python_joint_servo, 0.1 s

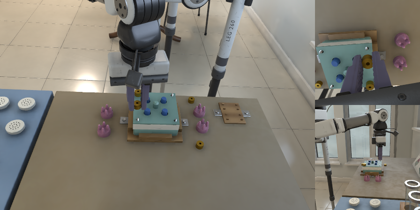R joints 53 96 -77 108 -80 100 -155, 705 10 108, 0 1 -100, 51 -86 -1, 16. Torso joints 515. Base. Camera 1074 155 489, -70 -19 -69, -33 94 8
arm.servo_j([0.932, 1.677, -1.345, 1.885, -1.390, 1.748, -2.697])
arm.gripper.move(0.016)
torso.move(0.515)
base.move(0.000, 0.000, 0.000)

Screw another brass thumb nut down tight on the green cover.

arm.servo_j([0.933, 1.677, -1.343, 1.884, -1.387, 1.749, -2.701])
arm.gripper.move(0.011)
